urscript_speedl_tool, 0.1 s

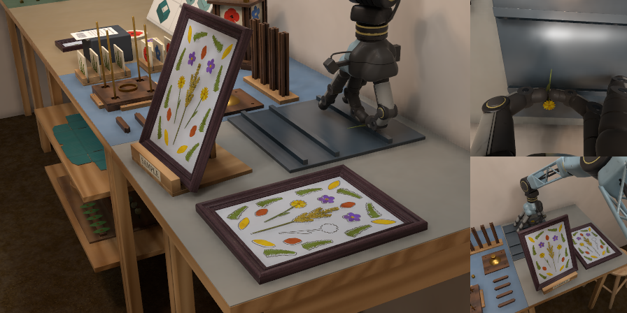R 241 539 1238, 0 100 0, -41 0 91, 1, tips 0 -14 158, 30 118 163, 0 10 160, -30 120 161. Camera 560, -2 44 90, 100 4 0

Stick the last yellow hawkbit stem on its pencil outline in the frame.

speedl(in_tool([0.000, -0.001, -0.007, 0.00, 0.00, 0.00]), a=5)
rq_move(255)
set_thumb([0.000, 0.000, 0.000])
set_index([0.000, 0.000, 0.000])
set_middle([0.000, 0.000, 0.000])
set_ring([0.000, -0.016, 0.008])
